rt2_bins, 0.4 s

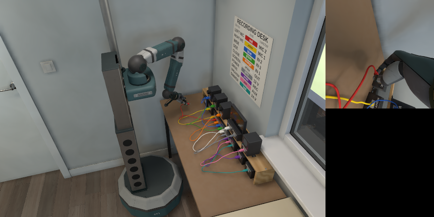R 399 169 75, 65 -23 -72, 28 96 -5, 1, tips 15 36 124, 16 59 125, 7 45 63. Base. Camera -13 -1339 1219, 12 79 -60, 97 -21 -9

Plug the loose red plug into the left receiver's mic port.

0 152 158 118 133 125 133 255 128 130 127 128 126 127 128 128 128 128 128 128
